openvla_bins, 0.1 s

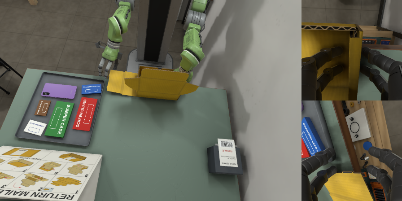R -232 -148 912, -33 76 56, 26 -50 83, 56, tips 18 -36 146, 18 36 147, -18 36 146, -18 -36 146. L 141 -79 921, -11 41 90, 99 9 8, 29, tips 18 23 147, 18 -22 146, -18 -23 147, -18 23 146. Base. Camera 808, 10 -41 -91

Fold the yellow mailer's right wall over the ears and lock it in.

128 130 127 127 128 128 114 128 128 128 128 128 128 128 128 128 128 128 128 128 128 128 128 128 128 77 128 128 128 128 128 128 128 128 128 128 128 128 128 128 128
